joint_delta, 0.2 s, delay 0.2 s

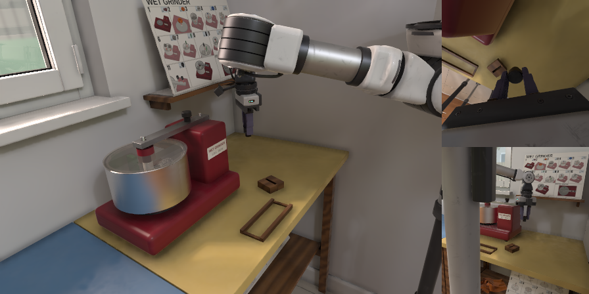R joints -22 107 98 106 76 78 -110, 663 -249 176, 0 -1 -100, 48 -88 0, 29. Torso joints 644. Base. Camera 447 638 498, 31 -87 -38, -95 -30 -8

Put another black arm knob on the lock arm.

R472530444403451574260489 T501 B500500500
